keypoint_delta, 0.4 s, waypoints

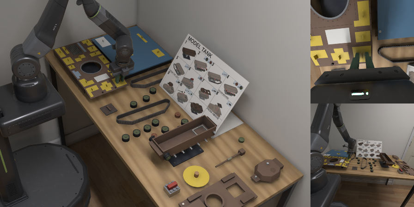R -105 1235 1495, -11 98 17, 83 0 55, 17. Base. Camera 2102, 4 68 73, 100 -5 0

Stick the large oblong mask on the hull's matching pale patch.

R503481503500500502500500501 B500500500
